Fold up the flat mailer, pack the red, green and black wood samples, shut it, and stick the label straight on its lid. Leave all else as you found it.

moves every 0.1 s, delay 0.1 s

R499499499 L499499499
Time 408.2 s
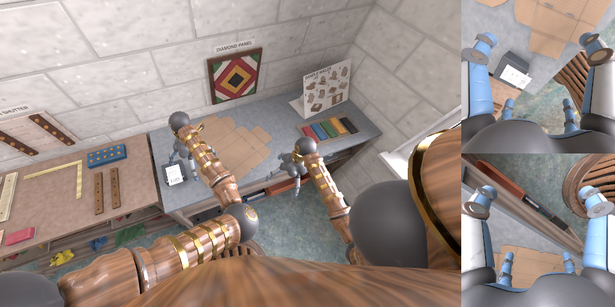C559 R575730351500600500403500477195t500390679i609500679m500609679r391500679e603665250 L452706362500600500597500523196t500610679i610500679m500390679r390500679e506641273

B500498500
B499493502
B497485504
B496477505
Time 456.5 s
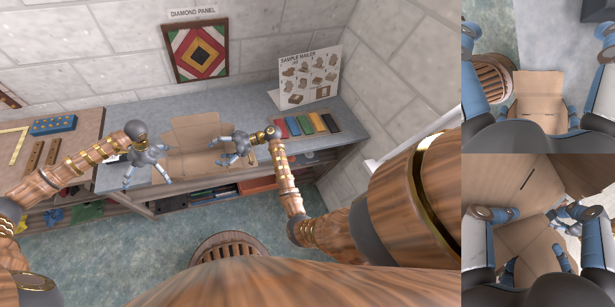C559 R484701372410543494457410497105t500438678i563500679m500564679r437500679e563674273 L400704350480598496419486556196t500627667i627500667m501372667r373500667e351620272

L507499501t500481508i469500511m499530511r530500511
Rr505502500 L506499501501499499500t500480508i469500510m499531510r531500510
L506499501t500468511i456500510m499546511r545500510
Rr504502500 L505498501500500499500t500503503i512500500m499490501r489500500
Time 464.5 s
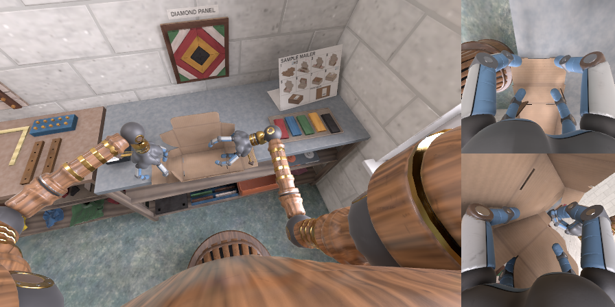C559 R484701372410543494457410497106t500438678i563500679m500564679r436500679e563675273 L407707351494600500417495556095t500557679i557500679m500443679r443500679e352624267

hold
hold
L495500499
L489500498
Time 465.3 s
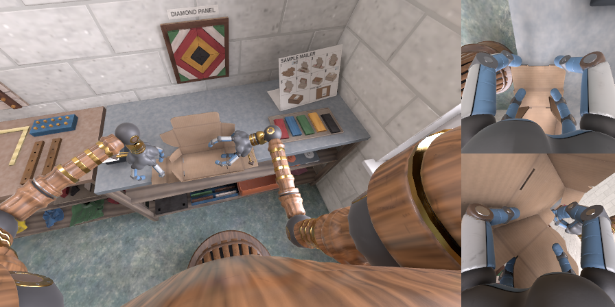C559 R484701372410543495457410497105t500438678i563500679m500564679r436500679e563675273 L403707350494600500417495556095t500557679i557500679m500443679r443500679e350623265

hold
hold
hold
L507499502500500499500
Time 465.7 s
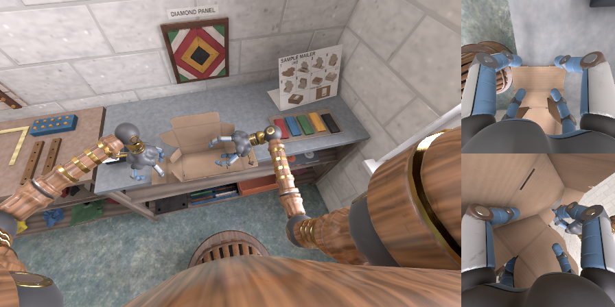C559 R484701372410543494457410497105t500438678i563500679m500564679r436500679e563675273 L402707350494600500417495556095t500557679i557500679m500443679r443500679e350623264

L513499504500501498500
Rr504499500 L520499506500501498500
Rt500475501 L526500506500500498500
L529501504500500498500
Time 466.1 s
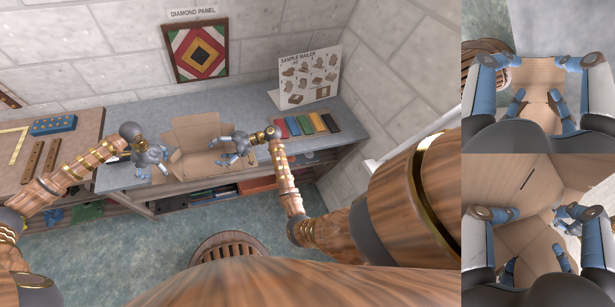C559 R484701372410543495457410497105t500438678i563500679m500564679r436500679e563675273 L407707351497600500418497557095t500557679i557500679m500443679r443500679e352624267

L529501502501500498500
L527500500
L524500499
L520500500
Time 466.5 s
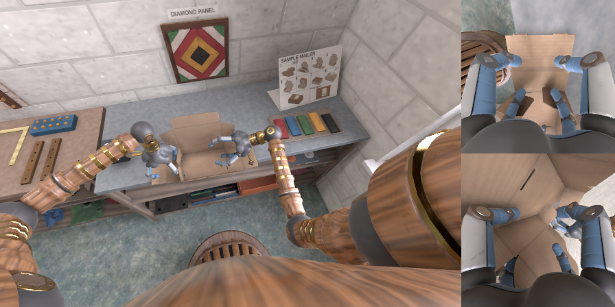C559 R484701372410543495457410497105t500439678i563500679m500564679r436500679e563675273 L421707352499600501417499556095t500557679i557500679m500443679r443500679e356627271

L516500500
Rt500474500 L511500500
hold
L494500499
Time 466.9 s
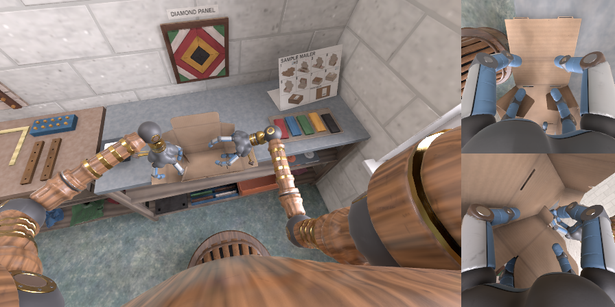C559 R484701372410543495457410497105t500439678i563500679m500564679r436500679e563675273 L426707352499600501417499556094t500557679i557500679m500443679r443501679e359629274

L483500496
L476499492499500501500r499499499
L475499490499500502500r499500500
L484500493
